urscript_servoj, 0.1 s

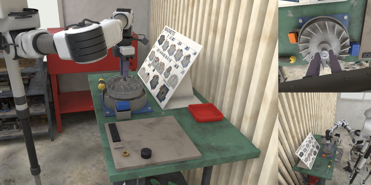R joints 47 99 -82 130 -78 90 60, 584 120 130, 0 0 -100, 39 -92 0, 22. Torso joints 663. Base. Camera 636 -888 519, 1 90 -43, 100 0 2
servoj([0.8152, 1.7341, -1.4329, 2.2615, -1.3599, 1.5722, 1.0526])
rq_move(203)
set_torso([0.663])
set_base([0.000, 0.000, 0.0000])

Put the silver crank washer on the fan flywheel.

servoj([0.8143, 1.7305, -1.4409, 2.2594, -1.3680, 1.5683, 1.0517])
rq_move(211)
set_base([0.000, 0.000, 0.0003])
